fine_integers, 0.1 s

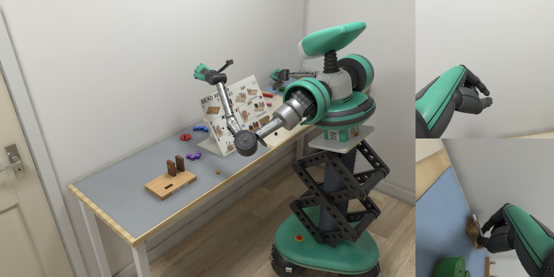R 716 -503 826, 19 -70 -69, 96 0 27, 0, tips 15 37 125, 16 57 126, 6 43 75, -10 40 66, -22 39 60. L 600 273 1130, 56 -55 -62, -81 -20 -55, 0, tips 16 -38 125, 16 -56 126, 6 -43 74, -10 -40 66, -21 -39 60. Base. Camera -709 1462 1773, 65 -58 -50, -69 -72 -6
71641,-50303,82599,17658,15867,-4571,0,1505,3683,12493,1606,5731,12629,630,4350,7478,-987,4018,6647,-2168,3887,5999,59995,27329,113033,20032,-19916,13717,0,1552,-3798,12473,1623,-5636,12577,636,-4321,7399,-962,-4045,6594,-2092,-3929,5952,0,0,0

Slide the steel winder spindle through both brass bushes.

71636,-50308,82581,17659,15869,-4573,0,1554,4131,12295,1704,5084,12382,629,4349,7377,-989,4019,6545,-2150,3890,6006,59998,27306,113036,20032,-19917,13716,0,1501,-3724,12425,1625,-5606,12534,633,-4321,7407,-964,-4044,6594,-2069,-3931,5965,-8,15,0
